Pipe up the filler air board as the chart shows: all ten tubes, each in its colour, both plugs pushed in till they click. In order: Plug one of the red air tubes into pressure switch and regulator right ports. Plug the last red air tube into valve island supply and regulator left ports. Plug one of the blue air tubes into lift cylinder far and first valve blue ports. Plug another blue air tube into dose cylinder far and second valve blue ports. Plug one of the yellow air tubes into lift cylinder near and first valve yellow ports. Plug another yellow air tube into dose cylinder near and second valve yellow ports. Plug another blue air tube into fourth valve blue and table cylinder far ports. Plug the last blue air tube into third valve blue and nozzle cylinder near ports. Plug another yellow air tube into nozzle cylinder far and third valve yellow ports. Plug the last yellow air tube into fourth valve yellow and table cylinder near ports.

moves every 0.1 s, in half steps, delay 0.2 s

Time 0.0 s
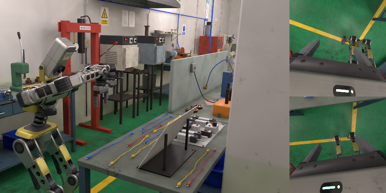C514 R434629692500600500463500407110e391586635 L440635782500600500463500407110e389592833

hold
B500500502
B500500509
B500500518
B500500527
L500500502 B500500535
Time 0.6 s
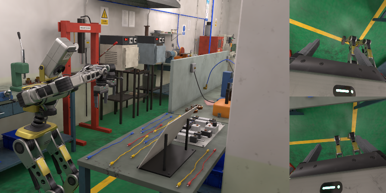C514 R435629695500600500466500406110e394586637 L438635785500600500466500406110e386592834

R500500502 B500500542
B500500549
B500500556
L498500502 B500500563
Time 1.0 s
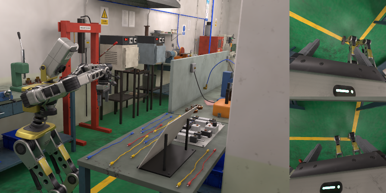C514 R437629708500600500478500402110e403586645 L428635798500600500478500402110e371592839

B500500568
B500500572
B500500575
R500500502 B500500578
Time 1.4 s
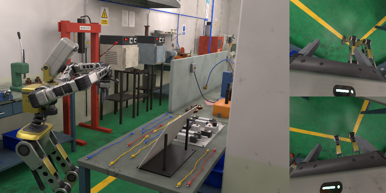C514 R436629729500600500498500400110e417586660 L410635815500600500499500400110e345592844

B500500580
B500500580
B500500580
B500500578
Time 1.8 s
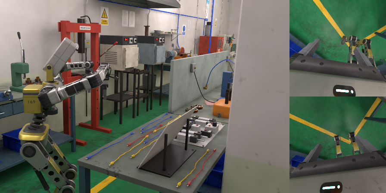C514 R429629756500600500526500403110e428586682 L380635831500600500526500403110e313592842

B500500576
B500500573
B500500569
B500500564
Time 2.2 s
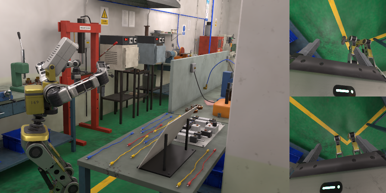C514 R418629776500600500547500412110e434586704 L353635838500600500548500412110e285592833

B500500558
R502500498 B500500551
B500500544
L502500500 B500500537
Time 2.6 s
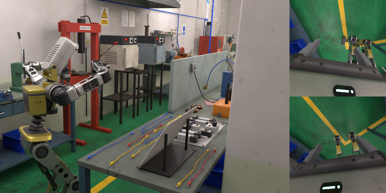C514 R408629788500600500561500420110e435586722 L334635840500600500561500420110e265592822

B500500529
B500500520
B500500511
R502500498 L502500498 B501500502
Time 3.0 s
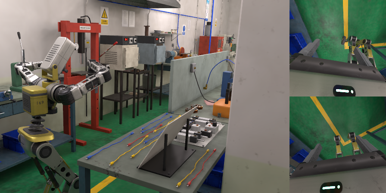C514 R401629795500600500568500427110e434586731 L322635839500600500568500427110e255592815

B505500493
B511500485
B517500476
B524499467
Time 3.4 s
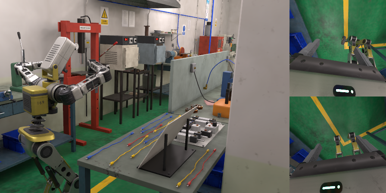C514 R406628795500600500566500425110e436586731 L328635841500600500566500425110e259592818

L502500500 B530499459
L504500501 B535498451
B539498444
R502500498 L502500500 B544498438
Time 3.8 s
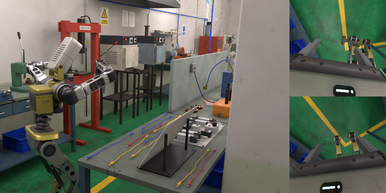C514 R423629794500600500557500418110e447586727 L351635849500600500557500418110e282592835

B548497433
B551496429
L502500498 B553496425
R500500498 B555496422
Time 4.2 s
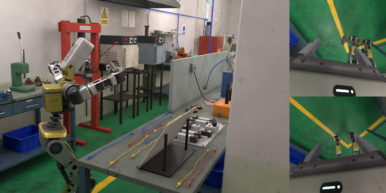C514 R458629786500600500536500407110e463586716 L401635856500600500536500407110e324592856

B557496420
B557496420
B556496421
B555496422
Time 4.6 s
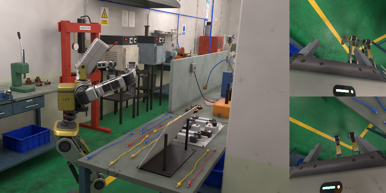C514 R491629768500600500512500401110e479586700 L453635850500600500512500401110e378592870

B554496424
B551496428
B548497433
B544498438
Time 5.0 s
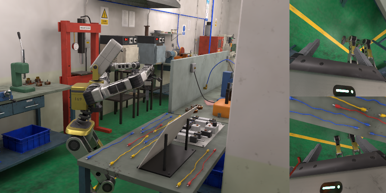C514 R515629748500600500492500400110e491586681 L495635836500600500492500400110e432592870

B540498444
B535498451
B529499458
L498498502 B523499466
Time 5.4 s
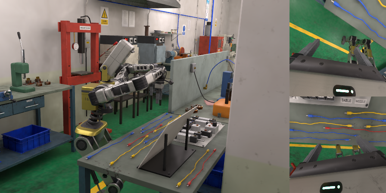C514 R532629727500600500474500403110e496586666 L527635818500600500475500403110e472592862

B517500475
R500500502 L498500502 B512500484
R499500504
hold
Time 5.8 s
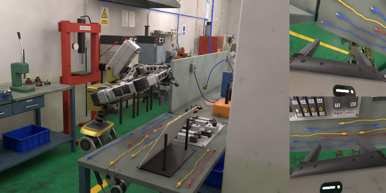C514 R538629717500600500467500406110e498586658 L541635807500600500467500406110e489592856

hold
hold
hold
hold
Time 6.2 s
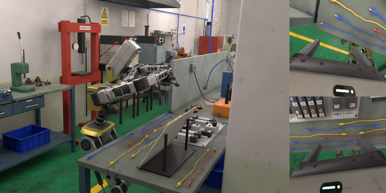C514 R538629717500600500467500406110e498586659 L541635807500600500467500406110e489592856

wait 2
L505504497498500498500
L512510490495502493500e505520505
L520516479490504488500e511538508
L531520467485506483500e517550507
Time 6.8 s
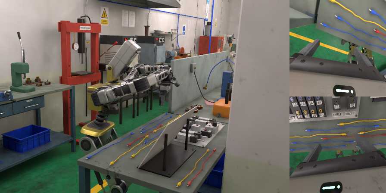C514 R538629717500600500467500406110e498586658 L542635807501600499466500406110e490594856

L539520455482510478500e524560505
L545516437481514474500e535564499
L547508417479518472500e545564490
L546498401477520469500e552562482
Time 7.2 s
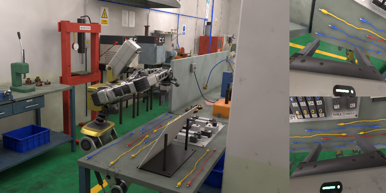C514 R538629717500600500467500406110e498586658 L549640798515598487460494409110e495606857

Re500496500 L542486390478522465500e558552473
L533472384479526463500e559538469
L522462386480526466500e558526464
L512460394484524468500e557516458
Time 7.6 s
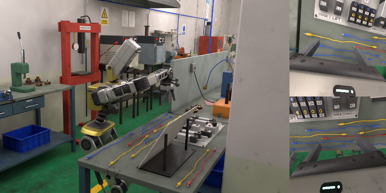C514 R538629717500600500466500406110e498585658 L559638776535588467444492418110e509618851

L504460407487522471500e548504462
L498466428490520478500e534500472
L495476452493514484500e522502480
L496488477e512500488
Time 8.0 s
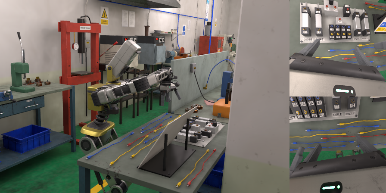C514 R538629717500600500467500406110e498585659 L561629752546573450427499431110e519620843

L500496492498502498500
hold
hold
R493502493500496502460 L500492502504502501460
